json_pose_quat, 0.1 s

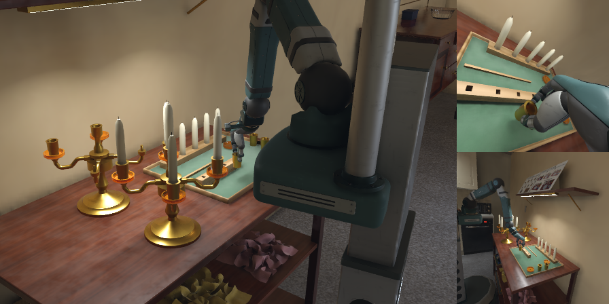R 411 -369 852, 0 0 -100, 67 -74 0, 13, tips 15 28 124, 15 68 126, 6 44 63. Base. Camera -178 981 1503, 38 -83 -40, -90 -43 2
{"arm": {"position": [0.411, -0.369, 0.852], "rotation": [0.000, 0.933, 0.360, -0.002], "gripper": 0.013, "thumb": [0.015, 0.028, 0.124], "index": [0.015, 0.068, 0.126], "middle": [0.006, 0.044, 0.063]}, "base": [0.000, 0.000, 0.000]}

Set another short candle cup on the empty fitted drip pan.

{"arm": {"position": [0.463, -0.353, 0.889], "rotation": [0.000, 0.916, 0.400, -0.002], "gripper": 0.000, "thumb": [0.016, 0.041, 0.121], "index": [0.017, 0.055, 0.122], "middle": [0.006, 0.044, 0.062]}}
